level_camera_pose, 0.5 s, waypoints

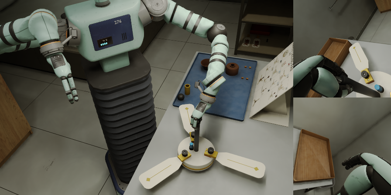R -281 527 638, 0 100 0, 38 0 -93, 81, tips 13 -10 103, 18 89 104, 3 90 105. L 131 897 790, 1 100 0, 63 -1 77, 14, tips 14 -26 104, 17 -54 105, 4 -53 104. Base. Camera 1938, -6 67 74, 100 10 0
R430632410500600500538500407081t500500500i500500500m500500500 L533724447501600500563499577014t500500500i500500500m500500500 B500500500

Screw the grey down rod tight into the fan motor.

L533724447500600500599500485000t501480492i500516494m500508497
